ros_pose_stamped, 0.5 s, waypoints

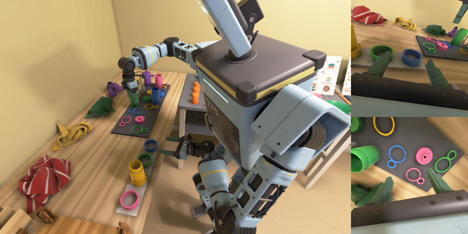R 397 -477 156, 0 1 -100, -29 96 1, 78. L 294 -116 75, 78 -60 -17, -61 -79 0, 80. Base. Camera 445 464 718, -26 -75 -61, -95 32 1
right_pose: {position: {x: 0.3969, y: -0.4770, z: 0.1562}, orientation: {x: -0.145, y: 0.989, z: 0.004, w: 0.000}}
right_gripper: {position: 0.0780}
left_pose: {position: {x: 0.2940, y: -0.1162, z: 0.0746}, orientation: {x: 0.725, y: -0.248, z: 0.609, w: 0.206}}
left_gripper: {position: 0.0800}
base: {forward: 0.0000, left: 0.0000, turn_left: 0.000}

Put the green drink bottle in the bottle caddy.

right_pose: {position: {x: 0.3814, y: -0.6139, z: 0.1504}, orientation: {x: -0.170, y: 0.986, z: -0.002, w: -0.001}}
left_pose: {position: {x: 0.2942, y: -0.1163, z: 0.0744}, orientation: {x: 0.725, y: -0.247, z: 0.609, w: 0.206}}
base: {forward: -0.0001, left: 0.0002, turn_left: 0.000}
